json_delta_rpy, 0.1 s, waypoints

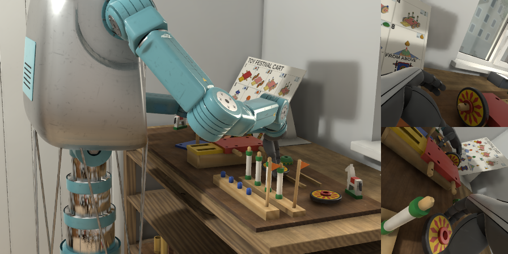R 484 -189 811, 17 -5 -98, 48 88 4, 73, tips 15 4 124, 21 92 126, 4 92 126. L 523 156 825, -3 -90 -44, -99 8 -9, 89, tips 15 5 124, 21 -99 125, 4 -98 125. Base. Camera -366 -1599 1307, 38 90 -23, 92 -38 2

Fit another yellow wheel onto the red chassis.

{"right": {"position": {"x": 3.3, "y": 5.5, "z": 7.8}, "rotation": {"roll": 4.1, "pitch": 6.0, "yaw": -5.8}, "grip": 0.61, "thumb": {"thumb_x": 0.5, "thumb_y": 18.7, "thumb_z": -0.4}, "index": {"index_x": -0.4, "index_y": -12.5, "index_z": 0.7}, "middle": {"middle_x": 0.3, "middle_y": -6.5, "middle_z": -0.3}}, "left": {"position": {"x": -1.3, "y": 20.1, "z": 0.8}, "rotation": {"roll": 8.9, "pitch": -3.3, "yaw": -2.8}, "thumb": {"thumb_x": 0.1, "thumb_y": 0.0, "thumb_z": 0.0}, "index": {"index_x": -0.1, "index_y": -0.6, "index_z": 0.0}, "middle": {"middle_x": 0.1, "middle_y": -0.2, "middle_z": 0.0}}, "base": {"forward": -0.5, "left": -0.6, "turn_left": 0.0}}
